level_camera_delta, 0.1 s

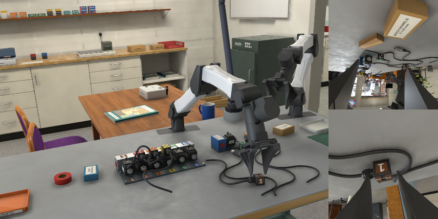R 269 515 972, 7 87 -49, 99 1 15, 44. L 475 438 1412, -50 70 -51, 64 -10 -76, 75. Camera 551, -2 29 96, 100 6 0

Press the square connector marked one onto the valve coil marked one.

R501503499499500500483 L500500500500500500500
